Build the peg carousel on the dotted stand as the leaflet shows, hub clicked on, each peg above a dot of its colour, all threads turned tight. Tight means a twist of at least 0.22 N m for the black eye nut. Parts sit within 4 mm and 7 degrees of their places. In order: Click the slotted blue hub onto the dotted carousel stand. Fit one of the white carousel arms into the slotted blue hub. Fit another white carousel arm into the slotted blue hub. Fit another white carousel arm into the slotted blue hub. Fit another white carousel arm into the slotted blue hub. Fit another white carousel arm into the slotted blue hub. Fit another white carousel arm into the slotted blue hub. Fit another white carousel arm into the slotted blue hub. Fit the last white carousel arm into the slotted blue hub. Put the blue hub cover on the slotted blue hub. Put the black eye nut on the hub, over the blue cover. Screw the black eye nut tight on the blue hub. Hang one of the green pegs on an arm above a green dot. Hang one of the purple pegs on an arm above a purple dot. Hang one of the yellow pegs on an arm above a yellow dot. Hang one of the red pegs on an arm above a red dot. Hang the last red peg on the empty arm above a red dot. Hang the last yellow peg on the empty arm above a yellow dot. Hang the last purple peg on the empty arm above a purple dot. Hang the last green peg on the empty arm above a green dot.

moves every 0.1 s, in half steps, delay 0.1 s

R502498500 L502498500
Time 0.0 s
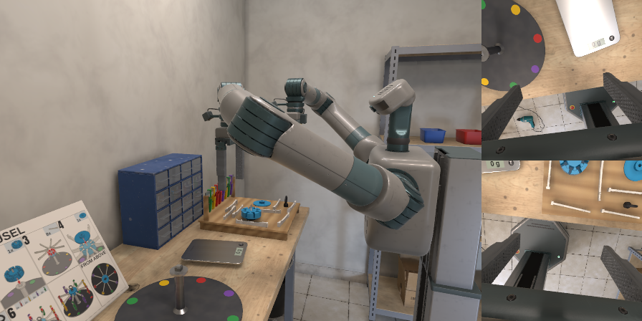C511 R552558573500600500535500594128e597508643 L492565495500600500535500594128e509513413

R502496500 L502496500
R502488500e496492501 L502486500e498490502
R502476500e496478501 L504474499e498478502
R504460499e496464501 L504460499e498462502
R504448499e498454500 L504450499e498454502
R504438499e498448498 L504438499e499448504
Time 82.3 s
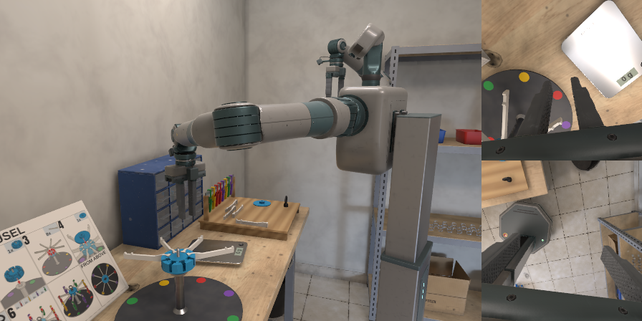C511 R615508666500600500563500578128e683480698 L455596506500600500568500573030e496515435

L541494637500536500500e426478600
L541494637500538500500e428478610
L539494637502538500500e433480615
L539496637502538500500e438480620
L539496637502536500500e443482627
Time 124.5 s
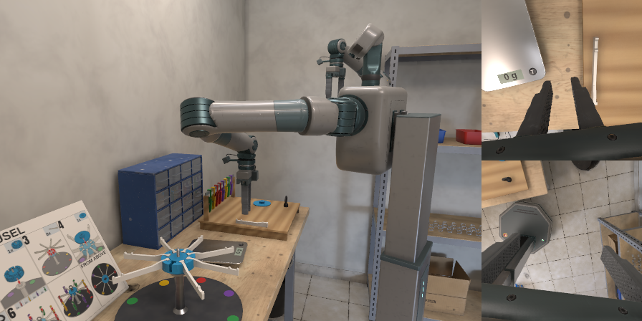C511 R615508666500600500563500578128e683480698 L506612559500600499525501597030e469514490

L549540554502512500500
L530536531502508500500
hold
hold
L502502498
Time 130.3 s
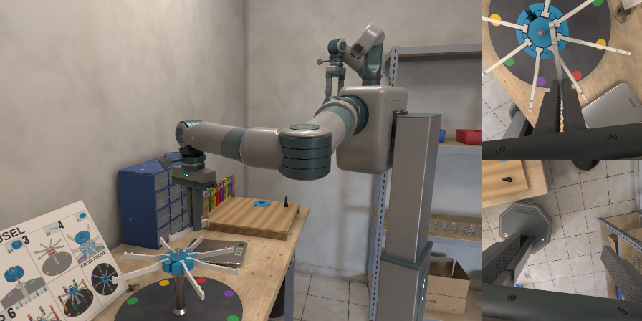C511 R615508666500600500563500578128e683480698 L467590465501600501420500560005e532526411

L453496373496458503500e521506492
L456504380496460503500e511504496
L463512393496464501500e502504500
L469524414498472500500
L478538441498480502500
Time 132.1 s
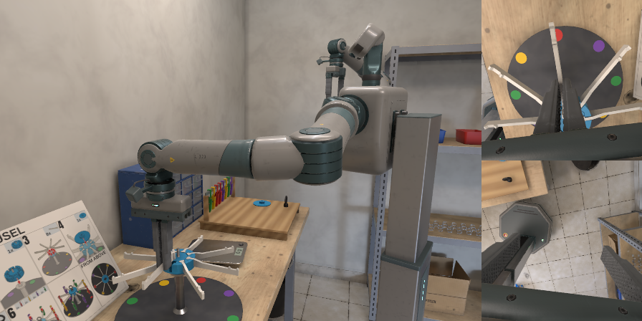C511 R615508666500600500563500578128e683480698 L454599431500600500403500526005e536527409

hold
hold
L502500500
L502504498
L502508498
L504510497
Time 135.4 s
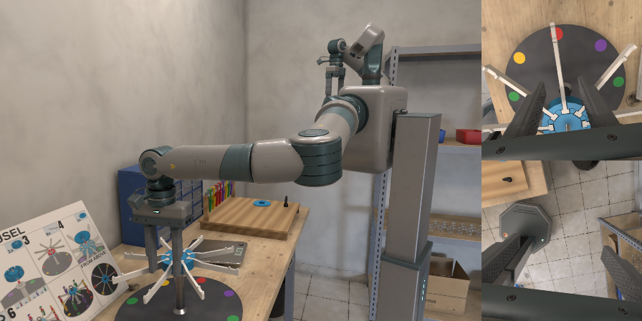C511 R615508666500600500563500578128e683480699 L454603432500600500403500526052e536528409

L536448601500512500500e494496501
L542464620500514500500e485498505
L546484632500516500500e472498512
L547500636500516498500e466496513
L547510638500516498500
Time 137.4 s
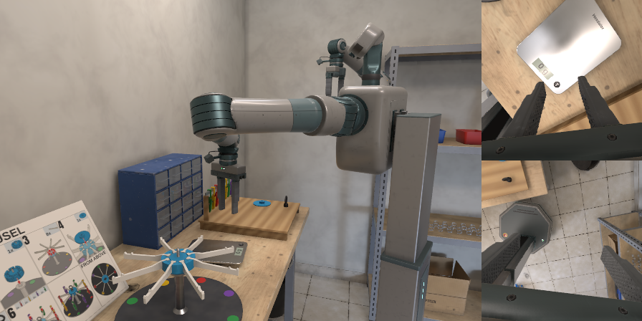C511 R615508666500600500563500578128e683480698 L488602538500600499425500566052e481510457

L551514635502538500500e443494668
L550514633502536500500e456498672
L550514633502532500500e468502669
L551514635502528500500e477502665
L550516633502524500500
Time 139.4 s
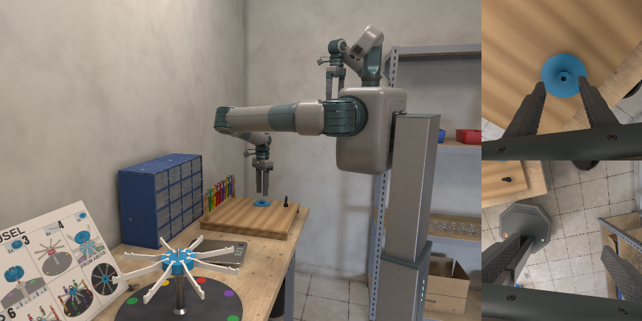C511 R616508667500600500563500578128e683480698 L525619641500600499454501589052e487522570

hold
hold
hold
hold
hold
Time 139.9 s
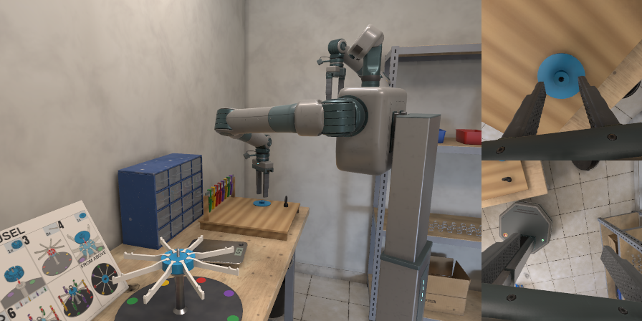C511 R616508666500600500563500578128e683480698 L525620642500600500454500589052e487523571

L499500494
L498500492
hold
hold
hold
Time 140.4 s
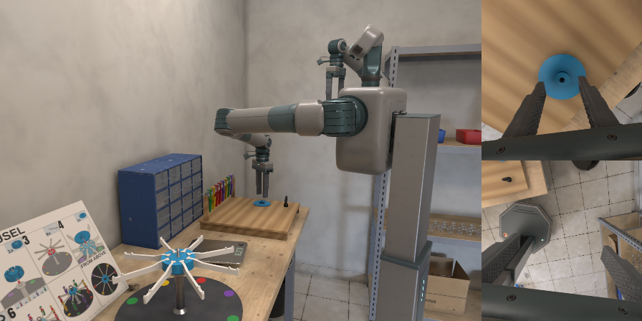C511 R615508666500600500563500578128e683480698 L525620641500600500454500589052e487523570

L500524498
L500550498
L500554498e512536510
L500540498
L500518498
L502508498
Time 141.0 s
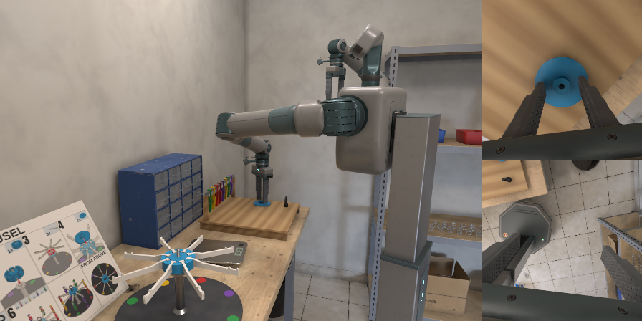C511 R615508666500600500563500578128e683480698 L525627641500600499454501589052e488528571

hold
hold
hold
L499498496500500500460
L499498496500500500460
L499498496500500500460
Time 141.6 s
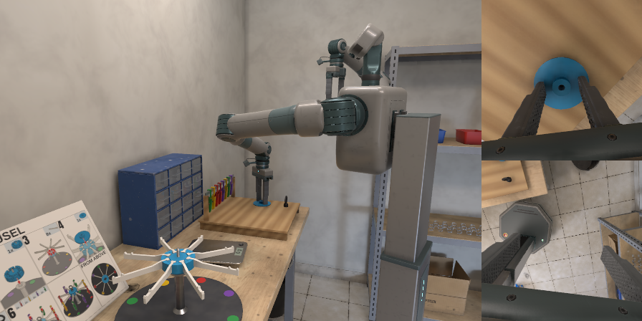C511 R615508666500600500563500578128e683480698 L525629641500600500454500589052e489529571

L500498498502500502474
hold
hold
L499488494500500500500
L497470486
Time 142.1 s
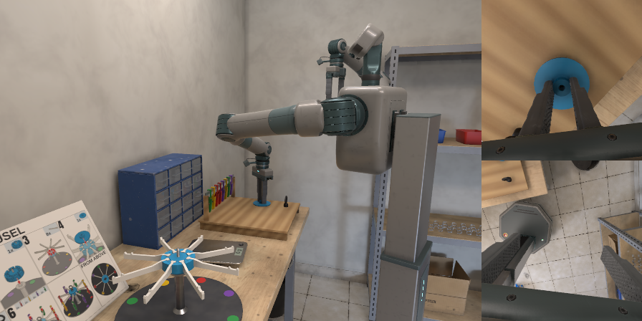C511 R616508666500600500563500578128e683480698 L525629641500600500454500589026e488528571

L492456469500502500500
L483452442500506500500
L471458414500508500500e454460433
L462464389500508498500
L457470372498506498500
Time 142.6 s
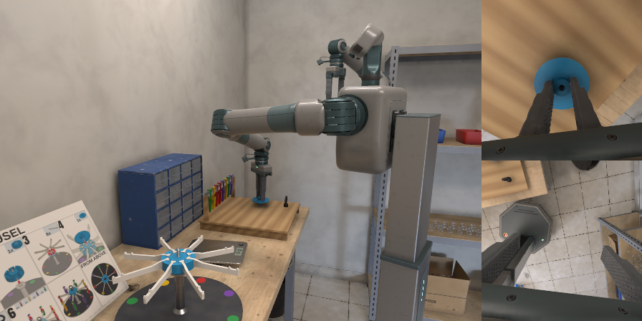C511 R616508667500600499563500578128e683480698 L522622634499600501457499590026e483523564

L455472364498504498500
Re498500500 L455474362e452472379
L455474364498498500500e457472374
L455472364498494500500e462474369
L455474364498492500500e472476365
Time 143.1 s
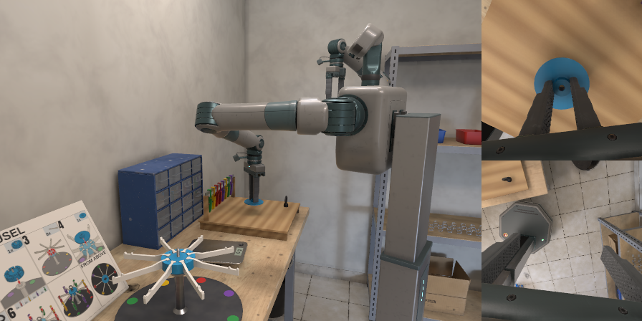C511 R615508666500600500563500578128e683480698 L513616607500600501459499591026e472516539

L453474364498492498500e478478358
L453474364500494498500e487476352
L453474362e497476348
L455474364500498500500
L455472364498498500500
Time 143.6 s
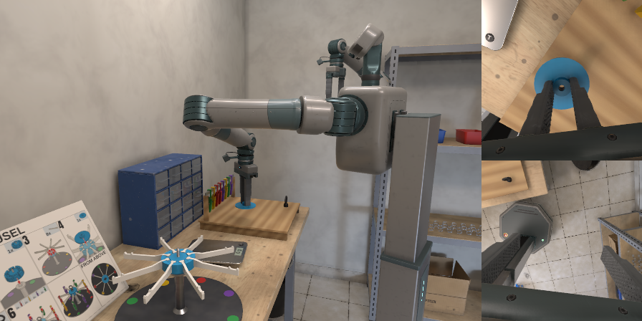C511 R615508666500600500563500578128e683480698 L503611579500600501455499589026e467511508

L455474364
L455474364
L455474364
L456474366e560498339
L456472366e572504345
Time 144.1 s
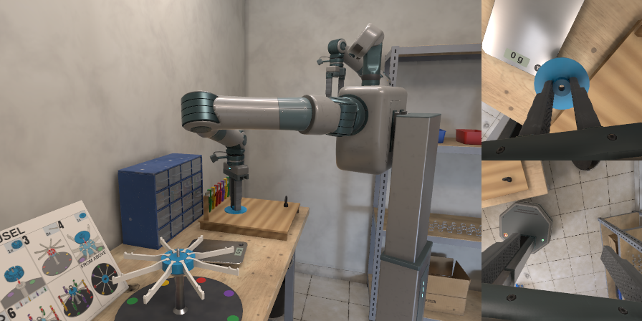C511 R615508666500600500563500578128e683480698 L493605551500600501454500589026e473509473

L458474366e582512354
L459474365e591520360
L459474365
L458474366
L458474366
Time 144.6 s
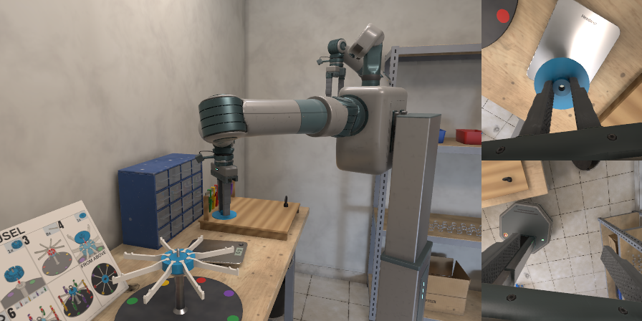C511 R615508666500600500563500578128e683480698 L483600524500600501454499589026e492512441

L455472364
L457472364
L457472364
L458472366e589542444
L455472364
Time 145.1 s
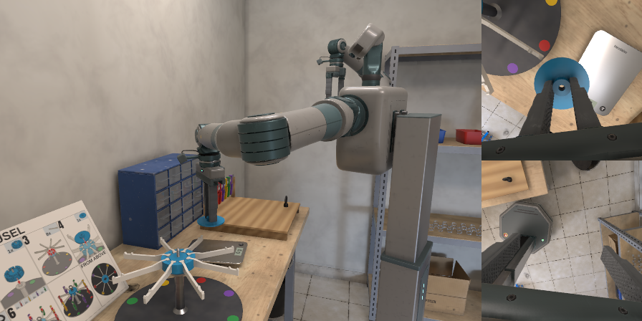C511 R615508666500600500563500578128e683480698 L474595496501600501454499589026e514521420

L456472366
L455474364
L458474368e549518478
L459476372e538516484
L464486387e530514488
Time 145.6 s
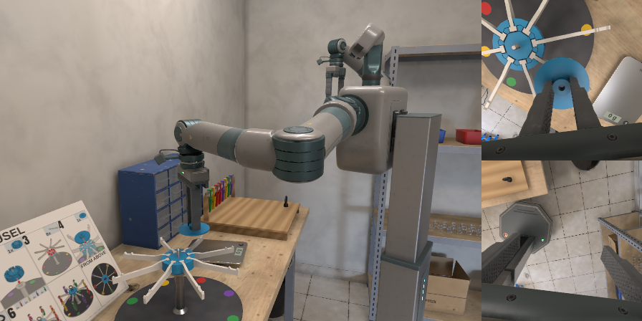C511 R615508666500600500563500578128e683480698 L466590471501600501454499589026e529527412

L469498404e519504492
L476512429e511504496
L485520456
L493520477
L498514490
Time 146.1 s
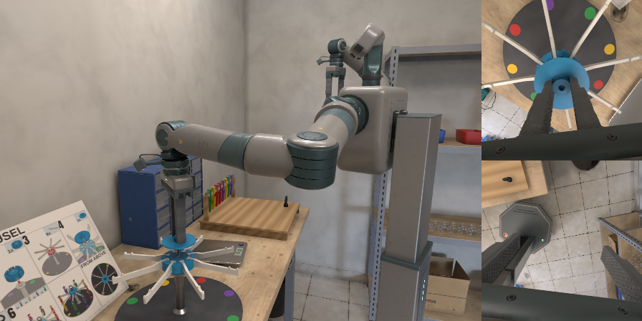C511 R615508666500600500563500578128e683480698 L459590449501600500454500589026e534530411

hold
hold
hold
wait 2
L503496504
hold
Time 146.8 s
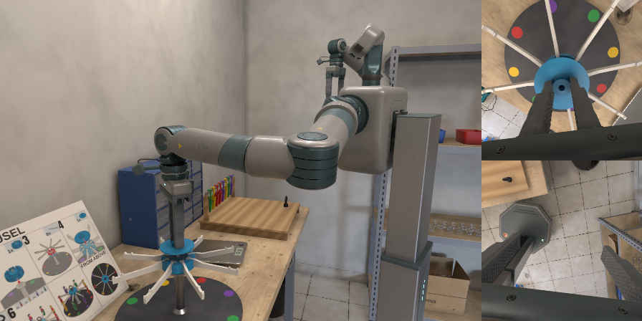C511 R615508666500600500563500578128e683480698 L458593448500600500454500589026e534530410

L505496503
hold
hold
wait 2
L502500500
L504502499
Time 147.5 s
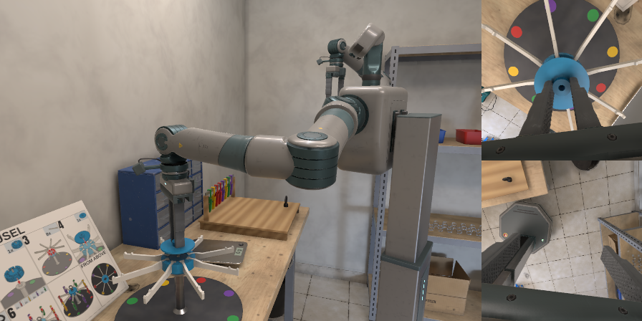C511 R615508666500600500563500578128e683480698 L459592449500600500454500589026e534530410

L504506499
L504508499
L502510502
L502512500
L502512500
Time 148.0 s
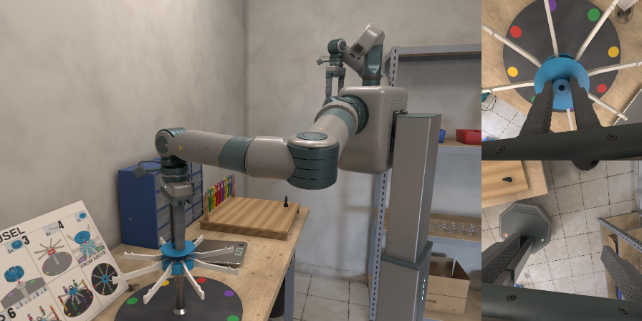C511 R615508666500600500563500578128e683480698 L459594448500600500454500589026e535530410

L504512499
L502510500
L502510500
L502510500
L502512502
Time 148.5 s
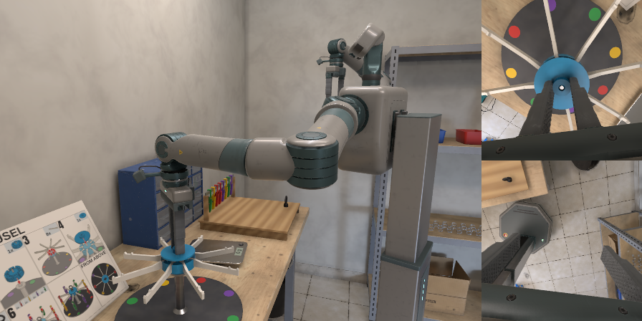C511 R615508666500600500563500578128e683480698 L459597448500600500454500589026e534530410

L504512501
L502510502
L502506500
hold
hold
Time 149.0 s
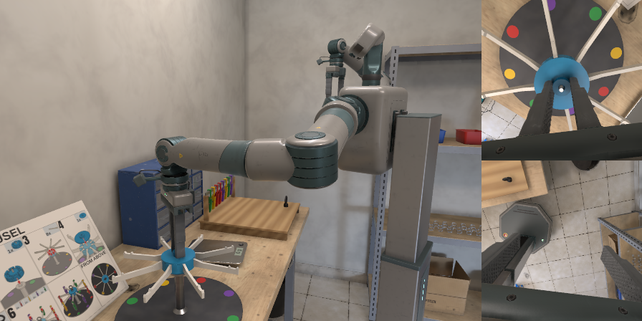C511 R615508666500600500563500578128e683480698 L459599449500600500454500589026e534529410

L504500499500500500518
hold
hold
hold
hold
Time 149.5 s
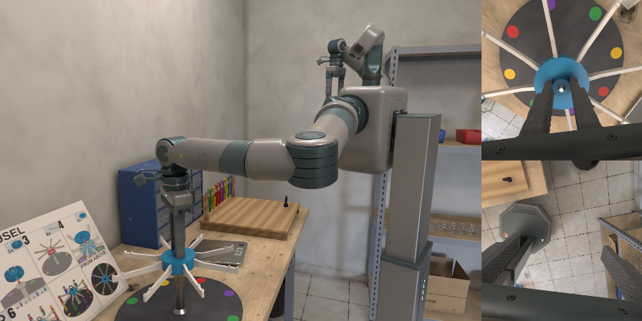C511 R615508666500600500563500578128e683480698 L459599449500600500454500589027e534529410

hold
L502496500
L502486500
L502474500e502504500
L502460500e500502500
L502454500e500502500
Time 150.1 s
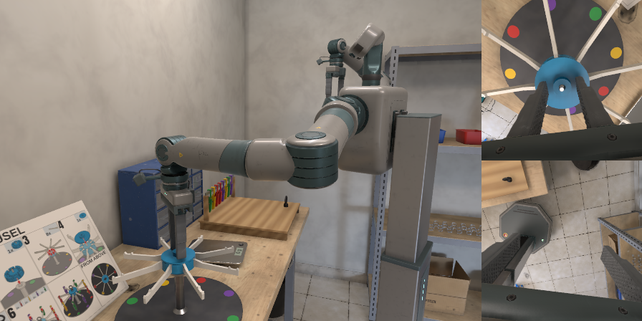C511 R615508666500600500563500578128e683480698 L459598448500600500454500589044e535529410

L504464499
hold
hold
hold
hold
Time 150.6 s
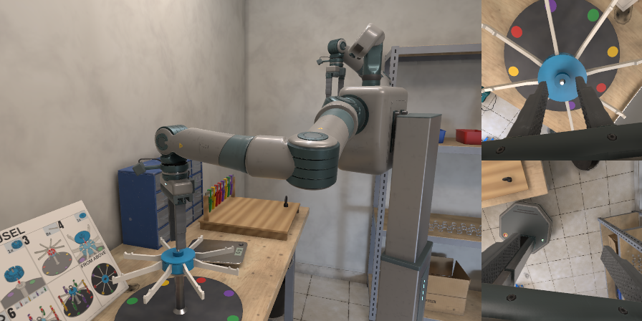C511 R615508666500600500563500578128e683480698 L459592448500600500454500589044e535530410

L503480506500502500496
L506462511500504500500
L512456530500510500500
L520466551500516500500
L531484584500528500500e479496508
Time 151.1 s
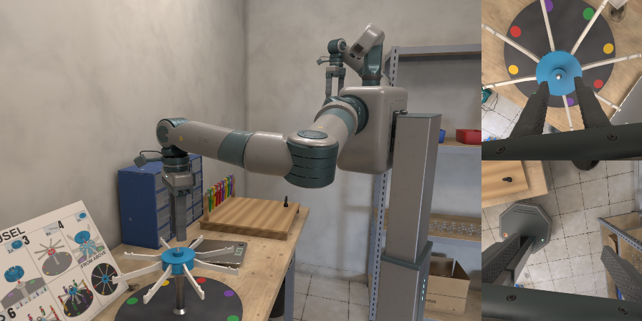C511 R615508666500600500563500578128e683480698 L460587451500600500457500590040e534529410

L539496608500538500500e470492512
L545506626500544500500e457488519
L548512633500544500500e449482522
L549514635502546500500e439480530
L549514635502546500500
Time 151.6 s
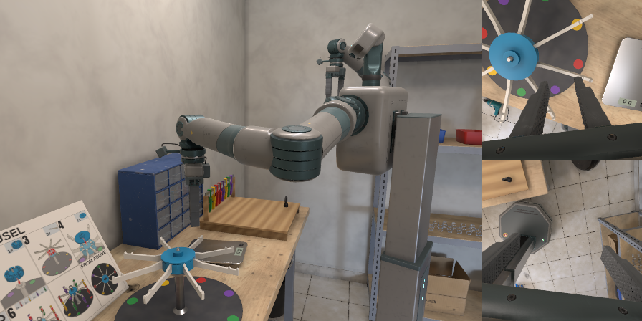C511 R615508666500600500563500578128e683480698 L467588475500600499483501599040e527527413

L551512635502546500500
L551512635502546500500
L549512635502546498500
L549514635502546498500
L549514635502546498500
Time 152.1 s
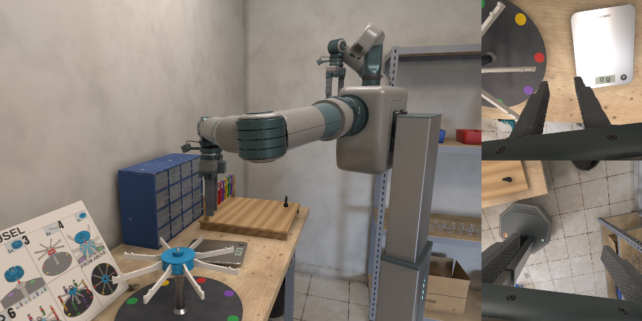C511 R615508666500600500563500578128e683480698 L477591502499600499516501599040e511519423

L549514637502546500500
L549514637502546500500e394458616
L549514635502546500500e397456632
L551512635502546500500e404458643
L553512634502546500500e412464654
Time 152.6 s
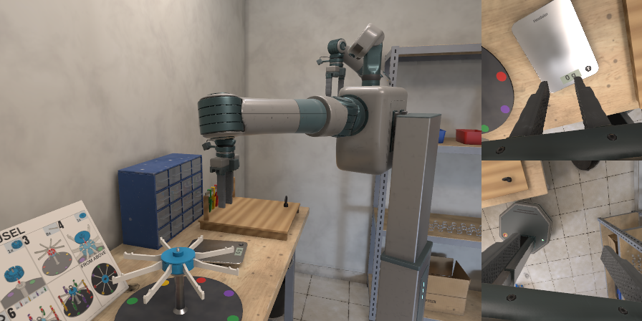C511 R615508666500600500563500578128e683480698 L486594531499600499548501588040e488510445

L558514631502546500500e423476658
L564514628502546498500e434484662
L571514623502546498500e445488666
L579512621502546500500e456490672
L584514616502546500500e469498673
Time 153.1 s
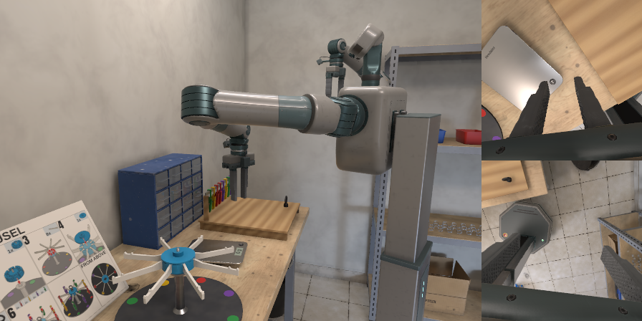C511 R615508666500600500563500578128e683480698 L498597558500600499574501567040e472505478

L587514613502546500500e481504673
L587512611502546500500e492506671
L587512611502546500500e502508667
L589514611502546498500e514510666
L589514611502546498500e523510661
